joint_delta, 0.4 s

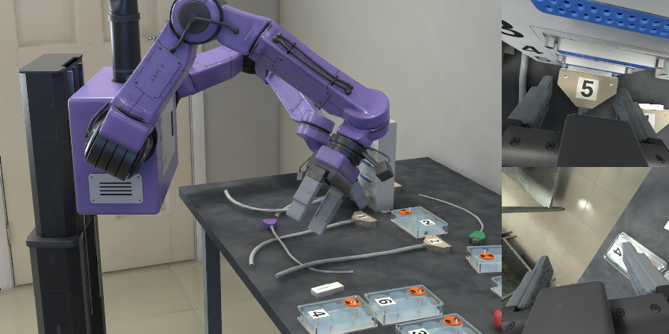R joints 152 0 -10 97 129 101 -2, 418 -375 187, -49 -33 -80, 38 75 -54, 94. L joints 109 38 57 111 42 80 -103, 552 172 31, 47 17 -87, 35 -94 0, 84. Torso joints 662. Base. Camera 367 -1638 690, -3 95 -31, 100 3 -1

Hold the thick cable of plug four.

R442561743592368360037500 L501500500501500500500500 B500500500
